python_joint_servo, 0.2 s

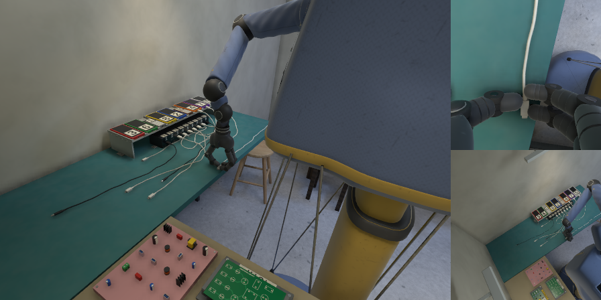R joints 81 33 -126 126 -59 -30 -6, 447 -146 1, 0 0 -100, -100 -7 0, 3, tips 0 -16 158, 15 7 159, -15 13 159. Torso joints 852. Base. Camera -7 686 629, 40 -77 -49, -87 -49 5
arm.servo_j([1.415, 0.568, -2.206, 2.202, -1.031, -0.515, -0.107])
arm.gripper.move(0.003)
arm.move_thumb(0.000, -0.016, 0.158)
arm.move_index(0.015, 0.007, 0.159)
arm.move_middle(-0.015, 0.013, 0.159)
torso.move(0.852)
base.move(0.000, 0.000, 0.000)

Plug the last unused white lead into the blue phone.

arm.servo_j([1.421, 0.570, -2.203, 2.207, -1.036, -0.512, -0.102])
arm.gripper.move(0.000)
arm.move_thumb(0.000, -0.005, 0.151)
arm.move_index(0.015, -0.002, 0.154)
arm.move_middle(-0.015, 0.005, 0.155)
